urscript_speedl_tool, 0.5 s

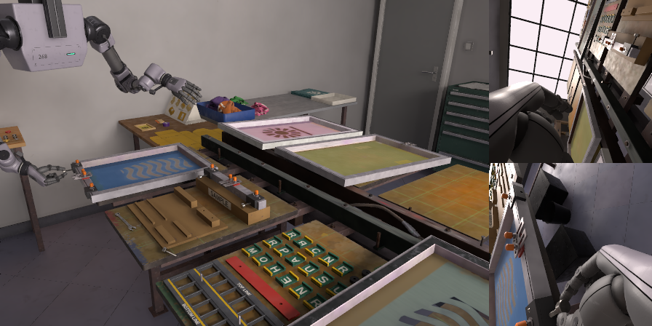R -812 657 1571, 84 -1 54, 39 70 -59, 3, tips 14 33 123, 21 59 125, 5 44 67, -11 40 60, -27 38 55. L -253 386 1773, 65 74 18, -52 26 81, 96, tips 15 12 123, 26 -105 124, 5 -106 125, -16 -106 122, -40 -102 103. Base. Camera 668, 0 36 93, 100 0 0

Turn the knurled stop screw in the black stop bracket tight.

speedl(in_tool([0.001, -0.005, -0.001, -0.01, 0.01, 1.44]), a=5) # right
rq_move(255) # right
set_thumb([0.000, 0.000, 0.000]) # right
set_index([0.000, 0.000, 0.000]) # right
set_middle([0.000, 0.002, -0.006]) # right
set_ring([0.000, 0.002, -0.003]) # right
set_little([0.000, 0.003, -0.006]) # right
speedl(in_tool([0.000, 0.000, 0.000, 0.00, 0.00, 0.00]), a=5) # left
rq_move(0) # left
set_thumb([0.000, 0.000, 0.000]) # left
set_index([0.000, 0.000, 0.000]) # left
set_middle([0.000, 0.000, 0.000]) # left
set_ring([0.000, 0.000, 0.000]) # left
set_little([0.000, 0.000, 0.000]) # left
set_base([0.000, 0.000, 0.000])
